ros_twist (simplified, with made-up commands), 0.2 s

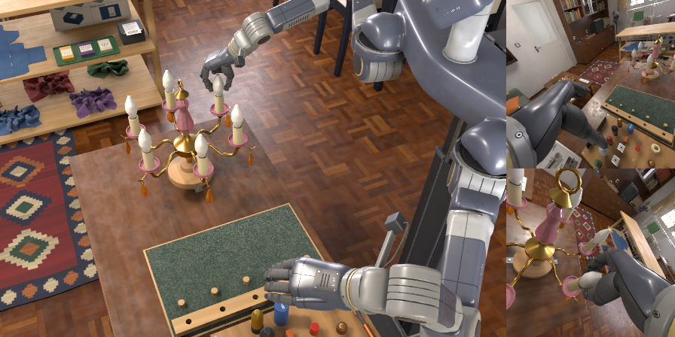R 416 -506 239, -1 -5 -100, 86 -51 2, 28, tips 11 25 124, 25 67 126, 7 69 126, -10 41 57, -22 41 52. L 486 308 433, -7 -41 -91, -85 50 -16, 96, tips 15 12 123, 21 -106 124, 4 -106 125, -13 -107 122, -28 -104 102. Base. Camera 733 752 1217, -22 -66 -72, -95 32 0

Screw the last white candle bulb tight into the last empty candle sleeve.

right_twist: {linear: {x: 0.000, y: 0.000, z: 0.000}, angular: {x: 0.00, y: 0.00, z: 0.00}}
right_gripper: {position: 0.033}
right_thumb: {thumb_x: 0.000, thumb_y: -0.016, thumb_z: 0.001}
right_index: {index_x: 0.002, index_y: 0.017, index_z: 0.001}
right_middle: {middle_x: 0.002, middle_y: 0.014, middle_z: 0.001}
right_ring: {ring_x: 0.000, ring_y: 0.000, ring_z: 0.000}
right_little: {little_x: 0.000, little_y: 0.000, little_z: 0.000}
left_twist: {linear: {x: 0.000, y: 0.000, z: 0.000}, angular: {x: 0.00, y: 0.00, z: 0.00}}
left_gripper: {position: 0.096}
left_thumb: {thumb_x: 0.000, thumb_y: 0.000, thumb_z: 0.000}
left_index: {index_x: 0.000, index_y: 0.000, index_z: 0.000}
left_middle: {middle_x: 0.000, middle_y: 0.000, middle_z: 0.000}
left_ring: {ring_x: 0.000, ring_y: 0.000, ring_z: 0.000}
left_little: {little_x: 0.000, little_y: 0.000, little_z: 0.000}
cmd_vel: {linear: {x: 0.000, y: 0.000}, angular: {z: 0.00}}
